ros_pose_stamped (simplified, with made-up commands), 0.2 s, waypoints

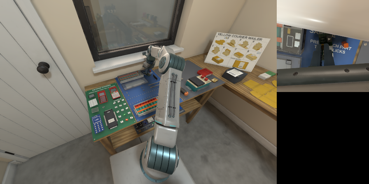R 706 -245 28, 20 6 -98, 35 -94 1, 5. Base. Camera -2 121 586, 64 -25 -72, -37 -93 0
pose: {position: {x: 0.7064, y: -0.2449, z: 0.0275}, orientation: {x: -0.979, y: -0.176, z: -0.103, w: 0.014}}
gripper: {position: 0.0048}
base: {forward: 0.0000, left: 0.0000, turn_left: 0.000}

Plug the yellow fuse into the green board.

pose: {position: {x: 0.7064, y: -0.2450, z: 0.0234}, orientation: {x: -0.979, y: -0.176, z: -0.103, w: 0.014}}
gripper: {position: 0.0000}
base: {forward: 0.0001, left: 0.0000, turn_left: 0.000}
